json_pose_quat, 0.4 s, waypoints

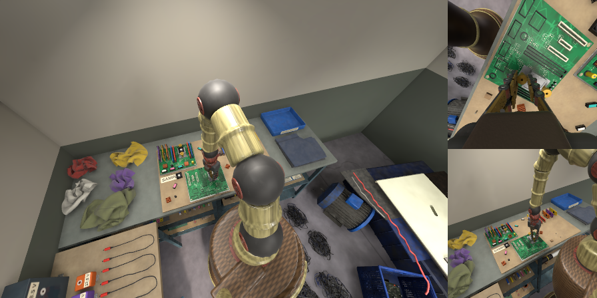R 454 -104 88, 0 0 -100, 97 24 0, 22. Base. Camera 37 145 1044, 46 -37 -81, -63 -78 0
{"arm": {"position": [0.454, -0.104, 0.088], "rotation": [0.002, -0.618, -0.786, 0.000], "gripper": 0.022}, "base": [0.000, 0.000, 0.000]}

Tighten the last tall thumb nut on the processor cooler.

{"arm": {"position": [0.454, -0.105, 0.089], "rotation": [0.002, -0.904, -0.427, 0.000], "gripper": 0.000}}
